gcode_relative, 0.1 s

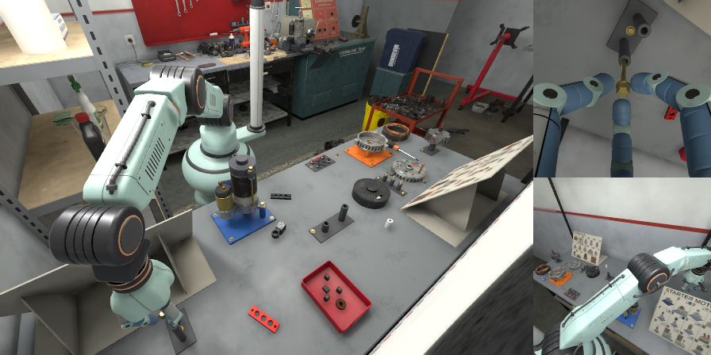R 537 -376 165, 0 0 -100, -2 100 0, 18, tips 0 -17 147, 15 8 146, -15 8 147. Base. Camera 802 -302 658, -64 41 -65, 55 84 -1

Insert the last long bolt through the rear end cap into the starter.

G91 G1 X0.0 Y0.0 Z0.0 A0.0 B0.0 C0.0 S18.6
